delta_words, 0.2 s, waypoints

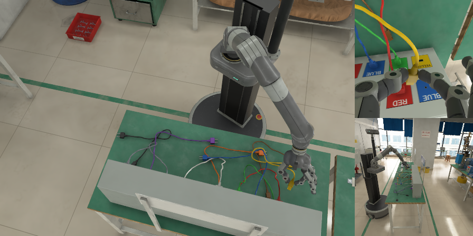R 457 1469 480, 0 89 -46, 92 -18 -34, 15, tips 0 -21 175, 30 94 176, 0 17 177, -30 94 176. Base. Camera 2471, -4 87 49, 100 5 0

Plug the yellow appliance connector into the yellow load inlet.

R right 22 down 43 near 12 tipnear 1 ccw 7 tipright 1 close 15t500535480i500500500m500452469r500499501 B500500500
